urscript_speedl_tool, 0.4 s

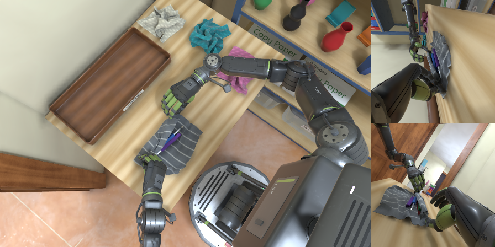R -32 889 271, -45 71 -54, -55 -70 -46, 39, tips 15 20 124, 21 74 126, 3 74 125, -13 75 122, -27 77 109. L -131 899 91, -58 64 51, -58 12 -81, 0, tips 16 -42 123, 22 -55 125, 4 -54 125, -13 -50 122, -28 -52 110. Base. Camera 933, 1 97 25, 100 -1 0

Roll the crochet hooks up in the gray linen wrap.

speedl(in_tool([0.006, 0.018, 0.024, 0.00, 0.00, 0.00]), a=5) # right
rq_move(151) # right
set_thumb([0.000, 0.000, 0.000]) # right
set_index([0.000, 0.000, 0.000]) # right
set_middle([0.000, 0.000, 0.000]) # right
set_ring([0.000, 0.000, 0.000]) # right
set_little([0.000, 0.000, 0.000]) # right
speedl(in_tool([0.000, 0.000, 0.000, 0.00, 0.00, 0.00]), a=5) # left
rq_move(254) # left
set_thumb([0.000, 0.000, 0.000]) # left
set_index([0.000, 0.000, 0.000]) # left
set_middle([0.000, 0.000, 0.000]) # left
set_ring([0.000, 0.000, 0.000]) # left
set_little([0.000, 0.000, 0.000]) # left
set_base([0.000, 0.000, 0.000])
